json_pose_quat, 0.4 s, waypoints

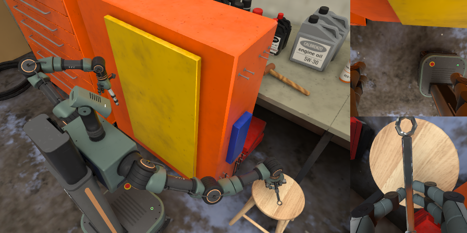R 597 -651 577, 27 -19 -95, -60 73 -32, 7, tips 0 -11 144, 12 12 146, -12 12 146. L 329 342 822, 0 0 -100, 0 -100 0, 126, tips 0 75 145, 12 -74 147, -12 -74 147. Camera -198 -701 1844, 48 46 -74, 66 -75 -4
{"right": {"position": [0.597, -0.651, 0.577], "rotation": [0.094, -0.339, 0.926, -0.136], "gripper": 0.007, "thumb": [0.000, -0.011, 0.144], "index": [0.012, 0.012, 0.146], "middle": [-0.012, 0.012, 0.146]}, "left": {"position": [0.329, 0.342, 0.822], "rotation": [0.000, -1.000, 0.000, 0.001], "gripper": 0.126, "thumb": [0.000, 0.075, 0.145], "index": [0.012, -0.074, 0.147], "middle": [-0.012, -0.074, 0.147]}}

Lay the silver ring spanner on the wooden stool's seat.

{"right": {"position": [0.597, -0.650, 0.547], "gripper": 0.000, "thumb": [0.000, 0.015, 0.130], "index": [0.012, -0.013, 0.132], "middle": [-0.012, -0.013, 0.132]}, "left": {"position": [0.329, 0.341, 0.792]}}
